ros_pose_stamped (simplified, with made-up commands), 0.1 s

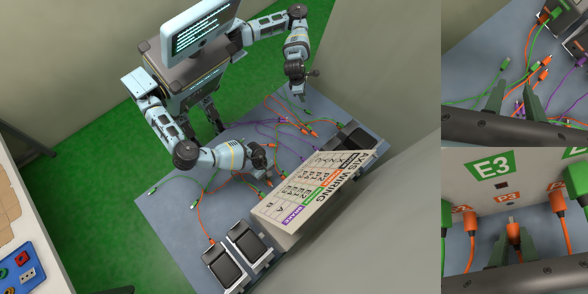R 627 -33 44, 50 0 -86, 0 -100 0, 19. L 449 378 172, 34 24 -91, 58 -82 0, 31. Base. Camera 803 -385 1198, -37 23 -90, 64 76 -7
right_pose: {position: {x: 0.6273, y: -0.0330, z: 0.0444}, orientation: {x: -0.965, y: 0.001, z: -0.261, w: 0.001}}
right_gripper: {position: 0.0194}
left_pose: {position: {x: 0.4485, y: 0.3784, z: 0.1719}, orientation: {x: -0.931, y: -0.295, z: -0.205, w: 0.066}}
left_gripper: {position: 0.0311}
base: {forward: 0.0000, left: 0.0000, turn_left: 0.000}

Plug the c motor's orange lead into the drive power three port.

right_pose: {position: {x: 0.6282, y: -0.0322, z: 0.0439}, orientation: {x: -0.965, y: 0.002, z: -0.261, w: 0.001}}
right_gripper: {position: 0.0000}
left_pose: {position: {x: 0.4483, y: 0.3785, z: 0.1717}, orientation: {x: -0.931, y: -0.295, z: -0.206, w: 0.066}}
base: {forward: 0.0000, left: -0.0001, turn_left: 0.000}
